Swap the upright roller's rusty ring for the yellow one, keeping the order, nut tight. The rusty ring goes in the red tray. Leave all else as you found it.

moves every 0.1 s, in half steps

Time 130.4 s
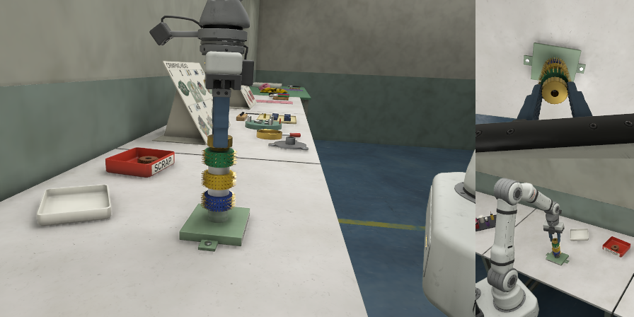C514 R496529382500600500492500600036e566408371

hold
R501500498500500500500
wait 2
R501500498500500500510
R501500498500500500508
hold
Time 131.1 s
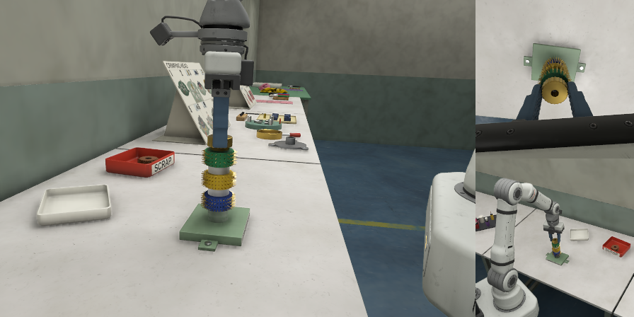C514 R496529382500600500493500600041e566408371

R500500500
R499500502500492500500
R500500500500458500500
R500498500500420500500
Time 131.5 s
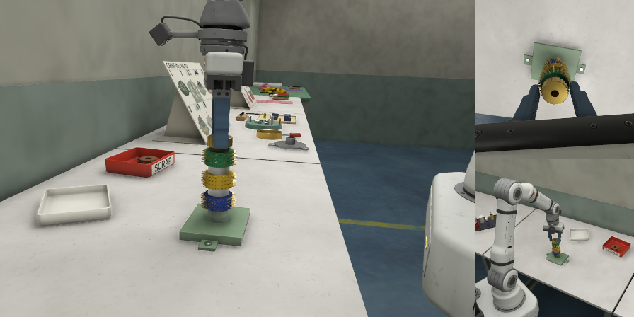C514 R496529382500600500482500598044e566408371

R500498500500396500500
R500500500500388500500
R500500500498386499500
R502500501498384499500
